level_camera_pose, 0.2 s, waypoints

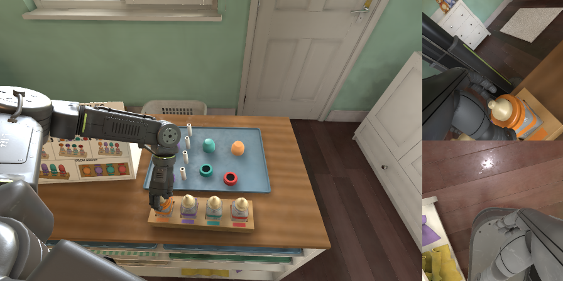R 273 964 -51, -46 56 69, 22 83 -52, 81, tips 13 -10 103, 18 89 104, 3 90 105, -11 90 102, -24 88 86. L -151 581 295, 0 100 1, 15 -1 99, 59, tips 16 -4 104, 20 -76 105, 4 -74 105, -8 -36 47, -19 -35 43. Base. Head 22 48. Camera 1469, 0 74 67, 100 0 0
R568741237454556569522583448081t500500500i500500500m500500500r500500500l500500500 L462645324500600501515499599059t500500500i500500500m500500500r500500500l500500500 B500500500 E500500

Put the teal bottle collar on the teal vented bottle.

L466634328500600500489500599065t498504500i499498500m501497500r500502505l501501503 E501500
